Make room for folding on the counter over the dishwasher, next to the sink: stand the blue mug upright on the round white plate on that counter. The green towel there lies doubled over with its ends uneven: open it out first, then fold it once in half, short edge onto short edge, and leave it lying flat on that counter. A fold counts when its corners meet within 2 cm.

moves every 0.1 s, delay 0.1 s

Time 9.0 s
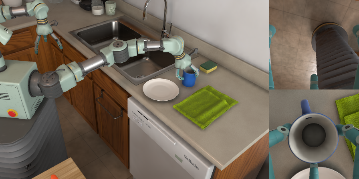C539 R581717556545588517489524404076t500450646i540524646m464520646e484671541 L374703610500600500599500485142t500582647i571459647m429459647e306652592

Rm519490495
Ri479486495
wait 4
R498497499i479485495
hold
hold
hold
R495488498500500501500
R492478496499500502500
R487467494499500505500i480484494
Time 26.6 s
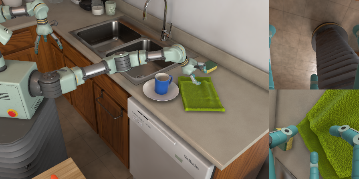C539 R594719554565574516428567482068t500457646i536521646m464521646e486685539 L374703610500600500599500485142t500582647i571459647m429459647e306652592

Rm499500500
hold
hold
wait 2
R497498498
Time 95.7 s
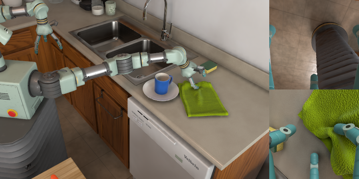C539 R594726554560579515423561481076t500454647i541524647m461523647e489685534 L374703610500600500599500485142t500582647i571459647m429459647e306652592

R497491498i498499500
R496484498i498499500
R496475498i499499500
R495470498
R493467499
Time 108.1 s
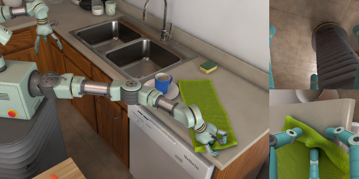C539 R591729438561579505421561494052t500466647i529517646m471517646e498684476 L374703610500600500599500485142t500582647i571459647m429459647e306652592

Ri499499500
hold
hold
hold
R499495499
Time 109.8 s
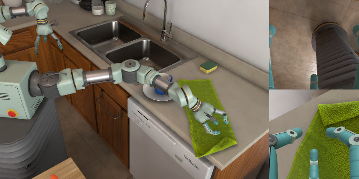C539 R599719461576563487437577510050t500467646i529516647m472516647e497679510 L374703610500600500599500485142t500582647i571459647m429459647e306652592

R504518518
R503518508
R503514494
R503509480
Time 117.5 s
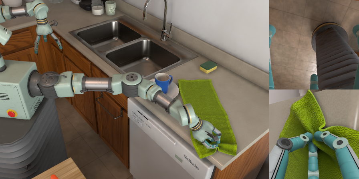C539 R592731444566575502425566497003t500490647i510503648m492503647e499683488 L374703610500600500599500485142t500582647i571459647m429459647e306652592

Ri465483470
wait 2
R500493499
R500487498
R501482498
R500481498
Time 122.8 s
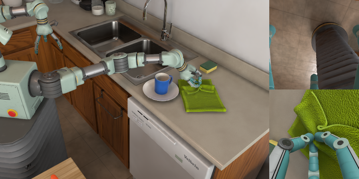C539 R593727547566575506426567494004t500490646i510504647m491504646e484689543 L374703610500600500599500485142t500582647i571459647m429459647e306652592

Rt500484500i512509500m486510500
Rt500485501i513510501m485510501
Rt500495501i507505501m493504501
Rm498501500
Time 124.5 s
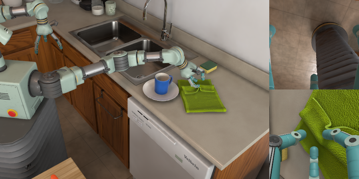C539 R594721545566575506426567494034t500475646i522513647m478512646e484685542 L374703610500600500599500485142t500582647i571459647m429459647e306652592

R502492468500503502500
R503495463500504502500
R504497462500504502500
R503498463500503502500
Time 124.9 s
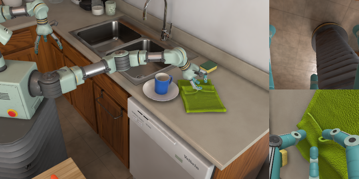C539 R595719534565576503424565497034t500475646i522513647m478512646e487684538 L374703610500600500599500485142t500582647i571459647m429459647e306652592

R503498468500503502500
R501498474500502502500
R500498483
hold
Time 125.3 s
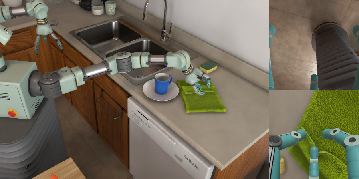C539 R596719525563578502422563499034t500475646i522513647m478512646e489683534 L374703610500600500599500485142t500582647i571459647m429459647e306652592

hold
hold
hold
R499505499500499496500t500505500i495498500m504498500
R499513500500499492500
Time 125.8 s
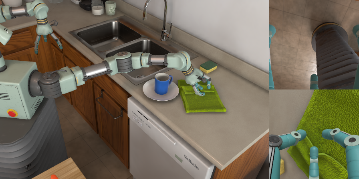C539 R596720524564577502423564499033t500476646i521512647m479512646e489683534 L374703610500600500599500485142t500582647i571459647m429459647e306652592

R499519502500498489500i496498500
R498520504500498488500t500503499i496497498m504498499
R498516509t500507497i490494495m509495496
R497511514500499495500t500500501i501500500m500500501
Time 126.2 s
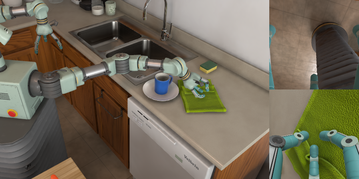C539 R596726526572569503431572497019t500482645i514508645m485509645e485690541 L374703610500600500599500485142t500582647i571459647m429459647e306652592

R497505518i503502502
R497502519502500500500m496502502
R497501518507500501500t500499500i502501501
R497500514512500501500
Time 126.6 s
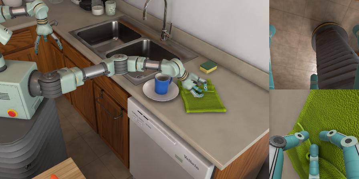C539 R596728532573568505432573498023t500480647i517510647m483510646e484691543 L374703610500600500599500485142t500582647i571459647m429459647e306652592

R497500508515500501500
R498500503514500501500t500497500i503502500m497502500
hold
R500499501503500500500t500496500i504504500m497502500
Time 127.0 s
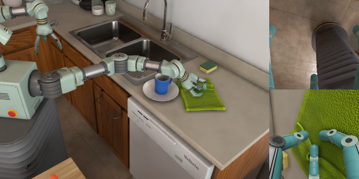C539 R596728534573567515431572509027t500478647i518509646m481511646e484690542 L374703610500600500599500485142t500582647i571459647m429459647e306652592

R500498503t500496500i506506501m497502500
R500498504498500499500t500496500i507507501m497502500
R500498504497500500500t500496500i508508501m496502500
R500498503497500500500t500496500i507508501m496502500
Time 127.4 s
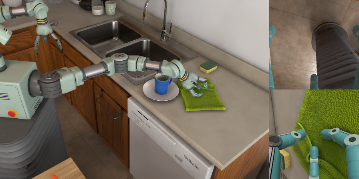C539 R596728536573567514432572508036t500473647i523511646m478513646e484690542 L374703610500600500599500485142t500582647i571459647m429459647e306652592

R500497503497500500500t500496500i508509501m495503500
R500497503t500496500i508510501
R499498503498500500500t500495500i509511501m495503500
R499498503t500496500i509510501
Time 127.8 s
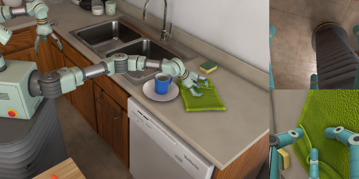C539 R596727537573568512431573506048t500468647i529515646m473516646e484690542 L374703610500600500599500485142t500582647i571459647m429459647e306652592

R500498503499500500500t500495500i510511501m495503500
R500498503499500500500t500496500i510511501
R500498502t500495500i510512501m496503500
R500498502499500499500t500496500i510512501m496502500
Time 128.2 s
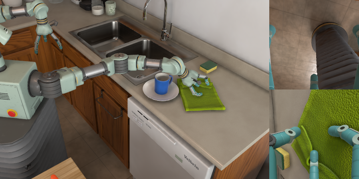C539 R597727538573568511431573504060t500462647i535519646m468519646e484690542 L374703610500600500599500485142t500582647i571459647m429459647e306652592

R500498502499500499500t500495500i510512500m496502500
R500499503t500496500i510512500m496502500
R500499502499500500500t500495500i511512500m495503500
R500499502t500496500i510512500
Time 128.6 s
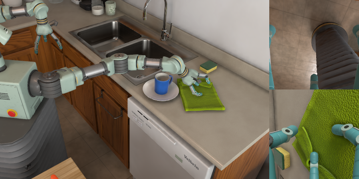C539 R597726540573568510432573503072t500457647i540523646m463521646e484690542 L374703610500600500599500485142t500582647i571459647m429459647e306652592

R500499502t500495500i511513500m495503500
R500499502500500500500t500496500i511513500m496502500
R500499502t500495500i511513500m496503500
R500499502500501500500t500496500i511513500m496502500
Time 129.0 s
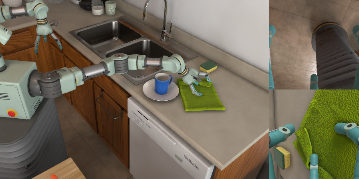C539 R597726541573568509432573502083t500451647i545525646m458524646e485690541 L374703610500600500599500485142t500582647i571459647m429459647e306652592

R501499502500501500500t500495500i512514499m495503500
R501499502t500496500
R501499502500500500500t500495500i512514498m496502500
R500499502t500496500i511514498m496502500
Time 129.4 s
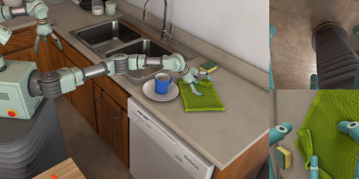C539 R598725542573568508432573502095t500446647i551529646m454527646e485690541 L374703610500600500599500485142t500582647i571459647m429459647e306652592

R500499502500500500500t500495500i512514498m495503500
R500499502t500496500
R500499502t500495500i510514498m496503500
R500499502i509513498m497502500
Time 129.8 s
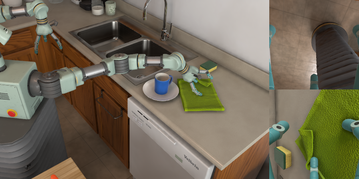C539 R598724543573568508432573501107t500440647i557532646m449530647e485689541 L374703610500600500599500485142t500582647i571459647m429459647e306652592

R500499502t500495500i509513498m495502500
R501499502501500500500m496502500
R501500502t500495500i509513497m495503500
R501500502
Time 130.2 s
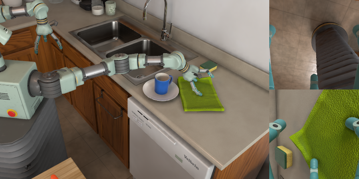C539 R599724544573568507432573500118t500435647i562535646m444532647e486689540 L374703610500600500599500485142t500582647i571459647m429459647e306652592

R500500502t500495500i509513496m496503500
R500499502501501500500t500496500m496502500
R500499502t500495500i508513496m495502500
R500499503m496502500
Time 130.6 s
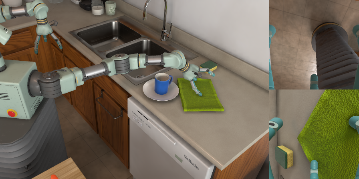C539 R599723546573568507432573500130t500429647i567539645m439535647e486689539 L374703610500600500599500485142t500582647i571459647m429459647e306652592

R500499502t500495500i507511497m496503500
R500499502m497502500
R500499502t500495500i505511497m496502500
R500498502501500500500i503509498
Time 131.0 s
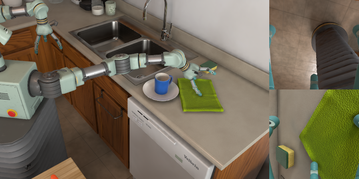C539 R600723547573568506432573500142t500423647i573542645m434538647e487688538 L374703610500600500599500485142t500582647i571459647m429459647e306652592

R500490501i501508499
R499480500i499506499
R497468496501499502500i498503500
R494458493499498504500i497498501
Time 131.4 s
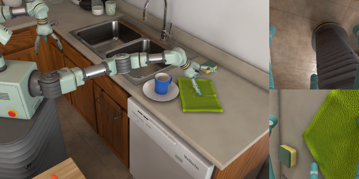C539 R600719547572569507431572500142t500421647i573549644m432539647e487685537 L375703610500600500599500485142t500582647i571459647m429459647e306652592

R490453487497496507500i496493503
R487454483495495509500i496492503
R485462481495495510500i497494502
R485471483496496508500
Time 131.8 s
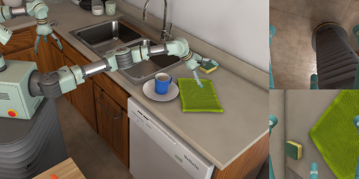C539 R597705543565575507425566493142t500421647i569541647m432539647e490674531 L374703610500600500599500485142t500582647i571459647m429459647e306652592

R489482489i499498500
R493490494499499502500
hold
R497498498
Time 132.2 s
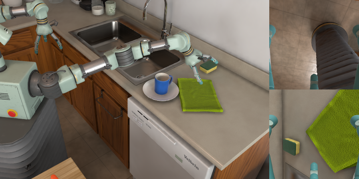C539 R595701541562578507422562491141t500421647i568539647m432539647e490670529 L374703610500600500599500485142t500582647i571459647m429459647e306652592

hold
hold
R492493504500499501500t500497500i503502500m497502500
R486487509
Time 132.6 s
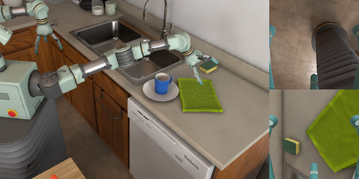C539 R594701541561579507422562491142t500420647i569540647m431540647e490670530 L374703610500600500599500485142t500582647i571459647m429459647e306652592

R479479516500498501500
R473472521500497501500
R468467526500496502500
R465464529499496502500
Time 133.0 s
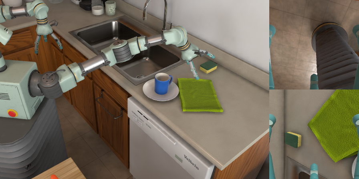C539 R587693548560580509421561488142t500418647i571541647m429541647e484666537 L374703610500600500599500485142t500582647i571459647m429459647e306652592

R466465528499497502500
R470469525500497502500
R476475519
R481481514500498501500
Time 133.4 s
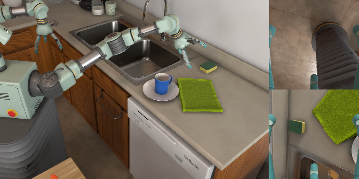C539 R578683557558581511421559485142t500418647i571541647m429541647e478660544 L374703610500600500599500485142t500582647i571459647m429459647e306652592

R487487508
hold
hold
hold
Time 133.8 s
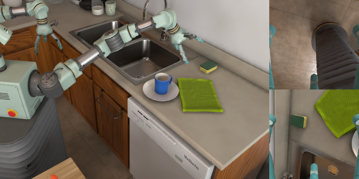C539 R575680560557581511420558484142t500418647i571541647m429541647e477659546 L374703610500600500599500485142t500582647i571459647m429459647e306652592

hold
hold
hold
hold
